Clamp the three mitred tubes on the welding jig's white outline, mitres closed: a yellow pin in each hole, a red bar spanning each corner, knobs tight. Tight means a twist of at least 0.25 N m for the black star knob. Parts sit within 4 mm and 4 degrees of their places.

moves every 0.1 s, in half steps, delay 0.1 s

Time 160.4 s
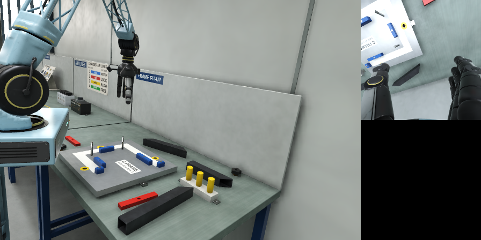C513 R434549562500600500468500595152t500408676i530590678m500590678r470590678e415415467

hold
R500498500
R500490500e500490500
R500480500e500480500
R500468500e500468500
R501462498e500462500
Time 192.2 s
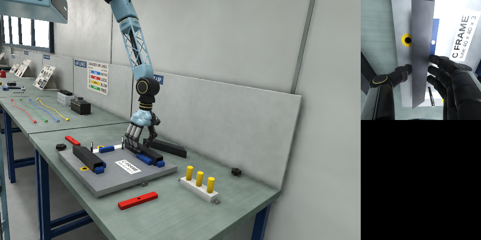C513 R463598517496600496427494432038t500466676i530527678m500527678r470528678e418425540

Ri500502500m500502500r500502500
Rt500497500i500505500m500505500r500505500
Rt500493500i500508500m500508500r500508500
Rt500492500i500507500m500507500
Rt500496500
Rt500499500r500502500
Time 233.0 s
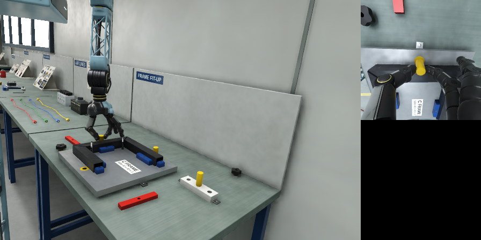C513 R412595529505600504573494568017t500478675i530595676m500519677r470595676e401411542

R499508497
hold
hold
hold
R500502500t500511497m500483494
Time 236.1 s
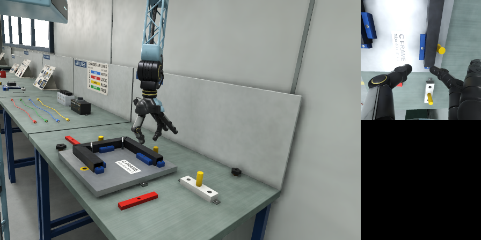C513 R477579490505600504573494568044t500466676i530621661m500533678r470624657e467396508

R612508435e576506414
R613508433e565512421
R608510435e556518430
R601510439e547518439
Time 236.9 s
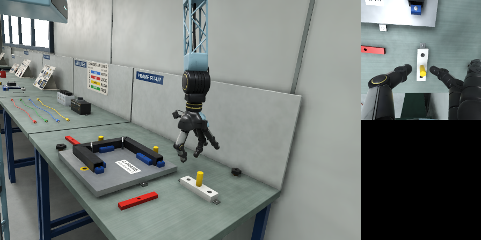C513 R519583464504600504573494568044t500466676i530621661m500533678r470624657e492402478

R535512480e508522493
Re505512496
R503500499
hold
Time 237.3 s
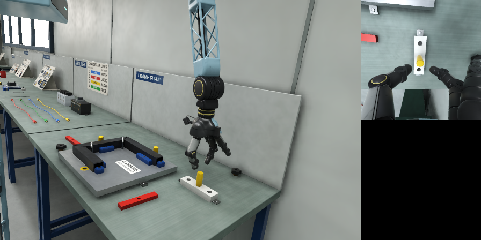C513 R528586459504600504573494568044t500466676i530621661m500533678r470624657e494407476

hold
hold
hold
R500500500
hold
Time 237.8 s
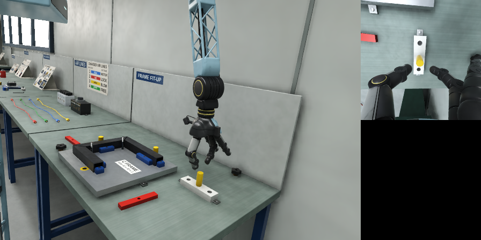C513 R528586459505600504573494568044t500466676i530621661m500533678r470624657e494407476

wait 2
R500502500500484500500
R502502501500468500500
R502504501500452500500e506502489
R502506501500444500500
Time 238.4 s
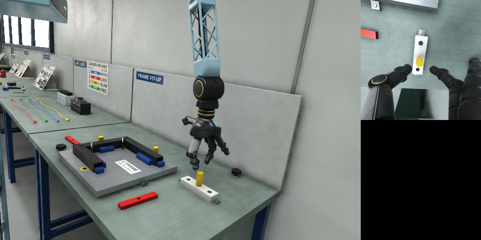C513 R528586459504600504568494573044t500466676i530621661m500533678r470624657e494407476

R500512500500446500500
R500518500500456500500
R500532500500472500500e510530490
R500544500500488500500e513538484
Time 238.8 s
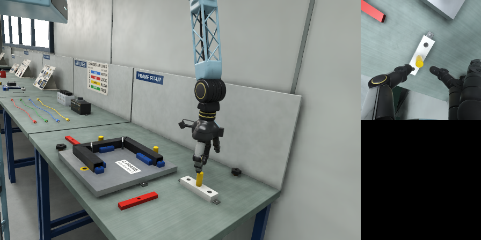C513 R528588459503600506537494593044t500466676i530621661m500533678r470624657e496409474

R500544500500496500500
R501532498
R500518500
hold
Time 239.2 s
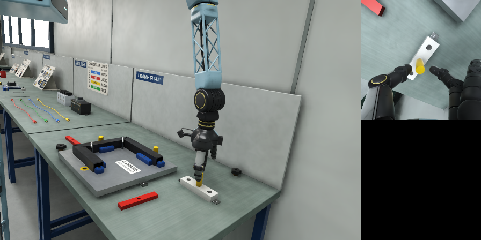C513 R528596459502600506528494596044t500466676i530621661m500533678r470624657e498417472

hold
hold
Rt500503500i500504496m500497500
Rt500507500m500494500
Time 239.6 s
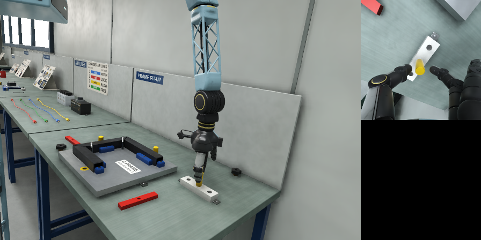C513 R528597459502600506529494596044t500466676i530621661m500533678r470624657e498417471

Rt500510500m500491500
Rt500511500m500489500
Rt500510500m500489500
Rt500504499i500504497m500493498r500499500
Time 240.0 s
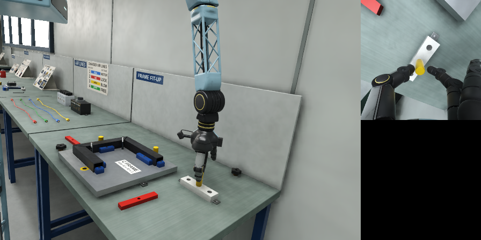C513 R528597459502600506529494596027t500474676i530620661m500524678r470624657e498417471

Rt500510496i500501499m500484493r500496503
Rt500518491i500497503m500473486r500493506
Rt500521490i500492506m500471485r500492506
Rt500523490i500492506m500469485r500492506
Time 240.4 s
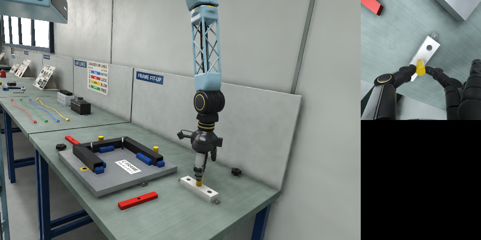C513 R528598459502600506529494596018t500478675i530620661m500519676r470621660e498417471

Rt500522491i500492506r500492506
Ri500492505r500492505
Ri500492505r500492505
R500494500i500492505r500492505
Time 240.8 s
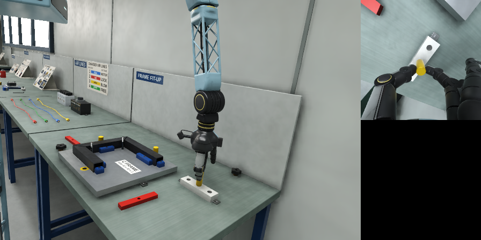C513 R528597459502600506529494596017t500479675i530611668m500519676r470611668e498417471

R500476500i500492505r500492505
R497458501i500493504r500492505
R490450502500498500500
R479454500500494500500
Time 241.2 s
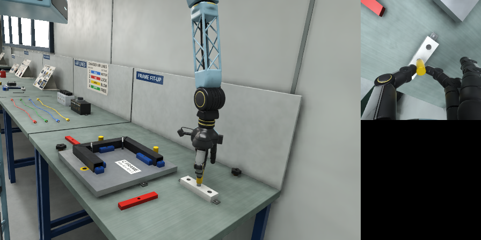C513 R528593459502600506529494596017t500479675i530601674m500519676r470601674e497414472

R459458501500488500500e502448476
R438462501499484502500i500498501e506448463
R427464501499482502500e495452488
R424468502500480500500e473470542
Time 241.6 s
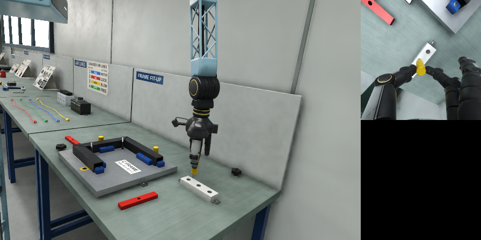C513 R521585459502600506522494597017t500479675i530599675m500519676r470598675e497403467

R420472505500478500500e455480580
R418472506499478502500e450484584
R408470503499476502500e443486590
R396468499500472500500
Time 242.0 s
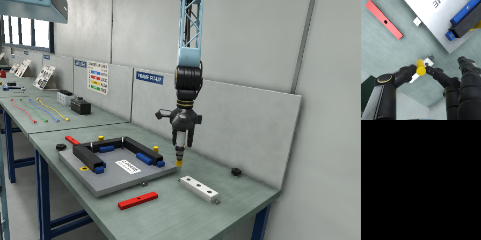C513 R505579461501600506507494600017t500479675i530598676m500519676r470598675e490397480

R384468504500468500500
R376468506499466502500
R372470506497464501500
R368474501497464501500e389522609
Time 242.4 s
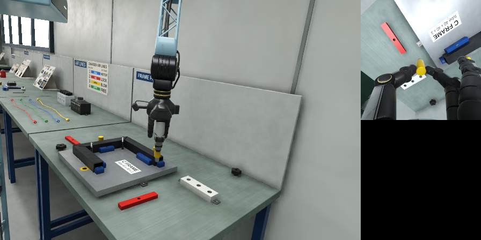C513 R482572461500600506486494599017t500479675i530598676m500519676r470598675e475396500

R365480507500462500500e402520590
R364486516500460500500e432506554
R370492519500458500500e441504543
R376502515499462502500
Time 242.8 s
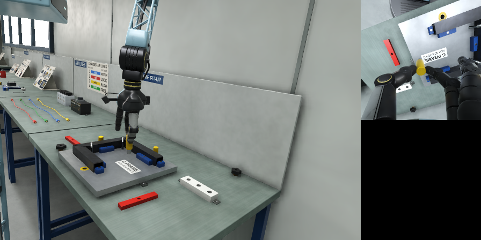C513 R455568464499600506460494591017t500479675i530598676m500519676r470598675e456399518

R385510511499468502500
R406516506499476502500
R422528497500482500500
R428544486502484501500
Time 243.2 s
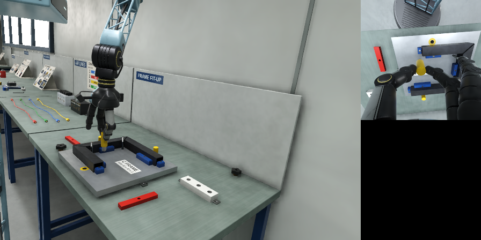C513 R432570466497600504440495580017t500479675i530598676m500519676r470598675e438407531

R433556485502484501500
R456556492500490500500
R481542497
R498520499
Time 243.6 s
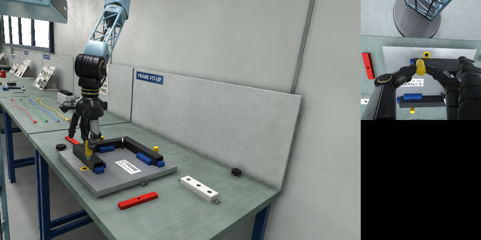C513 R419580464497600504432494573017t500479675i530598676m500519676r470598675e425425538

R501504498
hold
hold
hold
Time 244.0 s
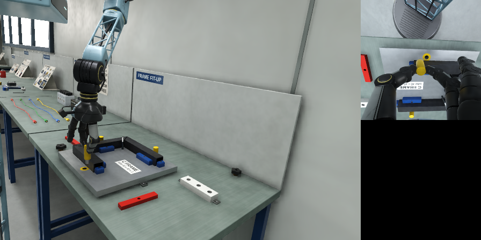C513 R419583464497600504432494573017t500479675i530598676m500519676r470598675e425428538

hold
hold
hold
R490504510
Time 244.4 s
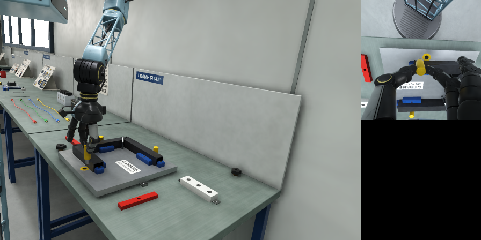C513 R419583464496600504432494573017t500479675i530598676m500519676r470598675e425427538

R479508523
R473512529
R477516526
R487522516
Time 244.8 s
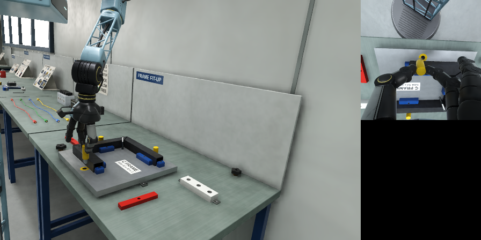C513 R416584467496600504432494573017t500479675i530598676m500519676r470598675e421427539

R494524506
R500524500
R500522500
R501520498
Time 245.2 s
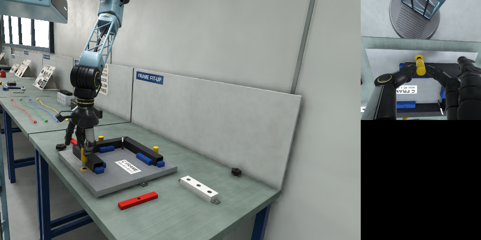C513 R414590470496600504432494573017t500479675i530598676m500519676r470598675e419431540

R502518501
hold
R500502500
hold
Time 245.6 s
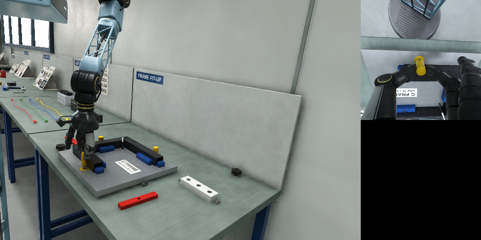C513 R414593470496600504432494573017t500479675i530598676m500519676r470598675e419434540

hold
R501506498
R504512497
R504514497
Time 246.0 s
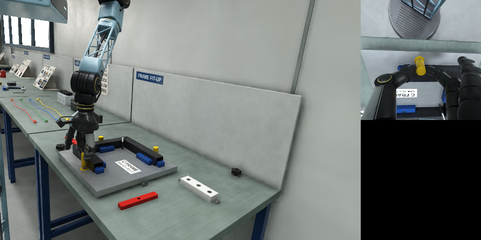C513 R414594470496600504432494573017t500479675i530598676m500519676r470598675e419435540

R503512499
R501508498
hold
hold
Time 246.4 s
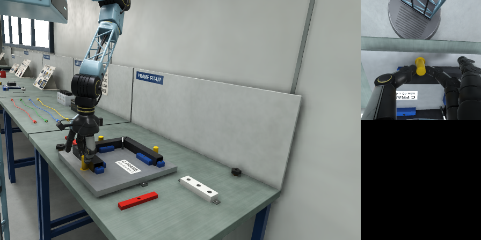C513 R415596470496600504432494573017t500479675i530598676m500519676r470598675e420437539

R500500500t500516493m500476490
Rt500506498m500492497
R499498502t500499500m500500501
Rm500501500
R500500500t500499500
Rm500500499
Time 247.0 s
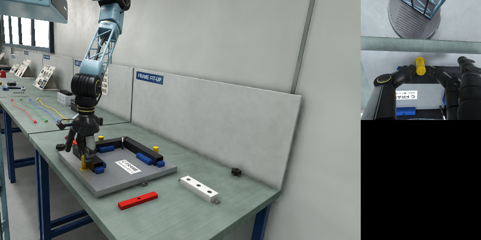C513 R415596470496600504432494573021t500477675i530598676m500521677r470598675e419437539

Rt500498500m500502500
Rt500492500i500509495m500508500r500509495
Rt500489500i500516491m500511501r500515491
Rt500491500i500516490m500508501r500519487
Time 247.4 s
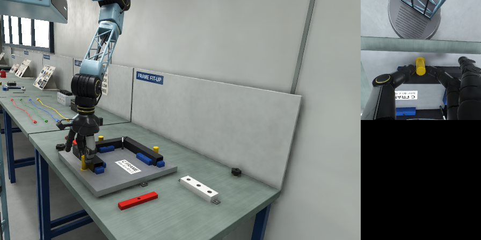C513 R415596470496600504432494573026t500474675i530599675m500523677r470600675e419437539

Rt500495500i500513491r500517488
Rr500512490
Ri500508494r500508494
hold
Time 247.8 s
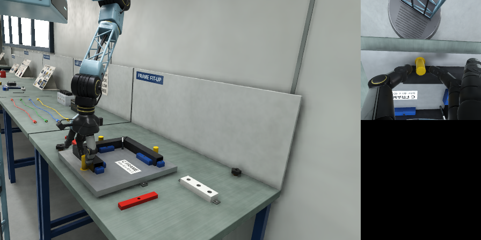C513 R415596470496600504432494573042t500466675i530615665m500531678r470621660e419437539

Ri500505496
R500492500i500506495r500501499
R498478499e494480503
R500474500e495478502
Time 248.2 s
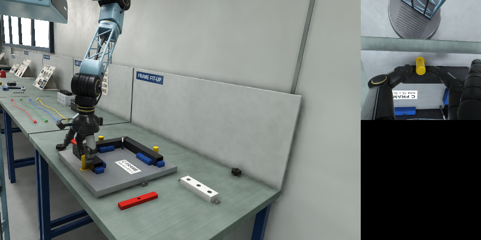C513 R415595470496600504432494573042t500466675i530622660m500531678r470624657e419437539

R500484500i500502498e496484503
Ri500502498e500496500
hold
Ri500503497
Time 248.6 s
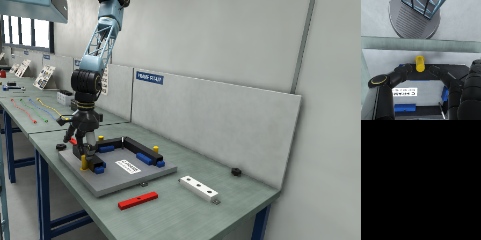C513 R415592470496600504432494573042t500466675i530622659m500531678r470625657e418434540

hold
Rt500492504i500498501m500509503r500495504
Rt500473507i500488509m500528506r500485512
Rt500454504i500477515m500541504r500474518
Rt500451498i500480512m500549497r500471517
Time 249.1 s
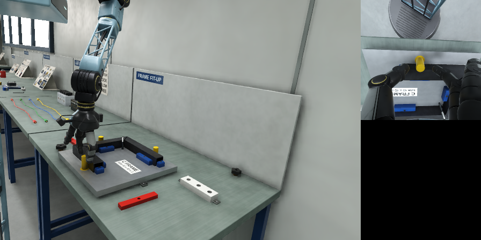C513 R415592470496600504432494573060t500458679i530616664m500541681r470620661e419434540

Rt500466495i500488506
Rt500481495i500498500m500520495
Rt500489496
hold
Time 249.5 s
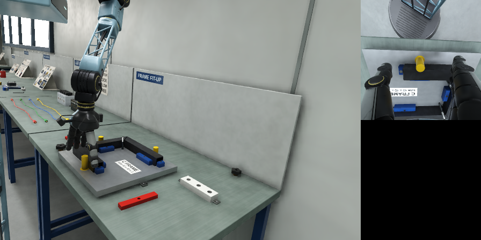C513 R415592470496600504432494573152t500411678i530590680m500589679r470592678e419434540

R499496502t500499499i500499498m500499500r500497501
R493484512500506500500t500505500i500496498m500495500r500494501
R483470527500514500500t500509500i500492498m500492500r500491500
R466466559500530500500t500510499i500492497m500490499r500490499
